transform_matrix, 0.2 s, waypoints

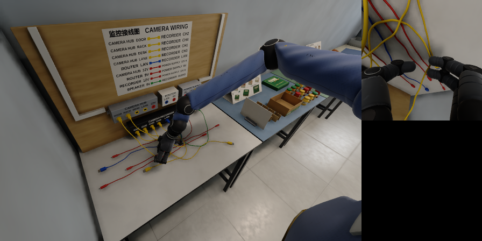R 731 -119 62, 25 29 -92, -77 64 0, 24, tips 0 -24 158, 15 23 160, -15 23 160. Base. Camera 288 185 822, 51 -53 -68, -68 -73 6
matrix: -0.593 -0.766 0.248 0.731 -0.709 0.643 0.290 -0.119 -0.381 -0.004 -0.925 0.062; gripper: 0.024; thumb: 0.000 -0.024 0.158; index: 0.015 0.023 0.160; middle: -0.015 0.023 0.160
base: 0.000 0.000 0.000

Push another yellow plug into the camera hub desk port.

matrix: -0.395 -0.914 0.094 0.717 -0.887 0.406 0.218 -0.084 -0.237 0.002 -0.971 0.068; index: 0.015 0.024 0.160
